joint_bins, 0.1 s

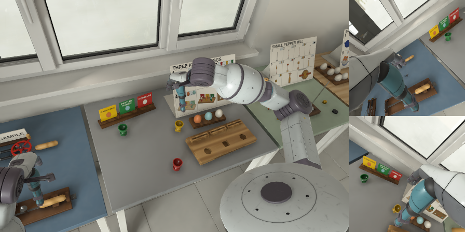R joints 130 38 -69 110 66 -97 65, 756 -71 302, 0 0 -100, 100 1 0, 118, tips 22 -11 153, 30 127 154, 6 127 154. L joints 49 71 25 122 74 -98 23, 579 507 262, 0 0 -100, -100 0 0, 119, tips 21 14 152, 30 -130 154, 6 -130 154. Torso joints 278. Base. Camera 110 312 1022, 57 -34 -75, -41 -91 10

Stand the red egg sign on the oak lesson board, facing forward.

124 125 127 121 122 136 123 215 128 131 128 128 125 128 128 125 128 128 128 128 128 128 128 128 255 128 128 128 128 128 128 128 128 128 128 128 128 128
